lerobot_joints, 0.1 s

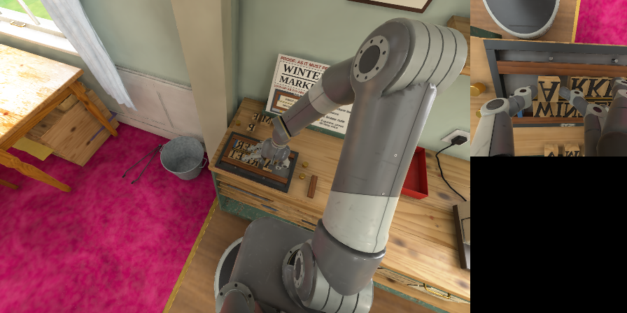R joints -8 38 17 124 -29 23 -51, 459 183 63, 0 5 -100, 3 100 5, 39, tips 0 -32 175, 30 116 164, 0 30 178, -30 113 166. Torso joints 886. Base. Camera 2 180 878, 46 17 -87, 35 -94 0
{"j1.pos": -7.7, "j2.pos": 38.3, "j3.pos": 16.8, "j4.pos": 123.5, "j5.pos": -28.6, "j6.pos": 22.9, "j7.pos": -51.3, "grip.pos": 26, "thumb_x.pos": 0.0, "thumb_y.pos": -32.5, "thumb_z.pos": 175.5, "index_x.pos": 30.3, "index_y.pos": 115.9, "index_z.pos": 163.8, "middle_x.pos": 0.0, "middle_y.pos": 29.9, "middle_z.pos": 178.1, "ring_x.pos": -30.3, "ring_y.pos": 113.3, "ring_z.pos": 166.5, "t1.pos": 885.7, "forward.pos": 0.0, "left.pos": 0.0, "turn_left.pos": 0.0}

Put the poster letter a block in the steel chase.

{"j1.pos": -8.7, "j2.pos": 39.8, "j3.pos": 15.8, "j4.pos": 123.2, "j5.pos": -28.9, "j6.pos": 21.3, "j7.pos": -50.2, "grip.pos": 16, "thumb_x.pos": 0.0, "thumb_y.pos": -30.7, "thumb_z.pos": 175.0, "index_x.pos": 30.3, "index_y.pos": 115.6, "index_z.pos": 164.0, "middle_x.pos": 0.0, "middle_y.pos": 27.2, "middle_z.pos": 177.4, "ring_x.pos": -30.3, "ring_y.pos": 118.6, "ring_z.pos": 161.3, "t1.pos": 885.7, "forward.pos": 0.0, "left.pos": 0.0, "turn_left.pos": 0.0}
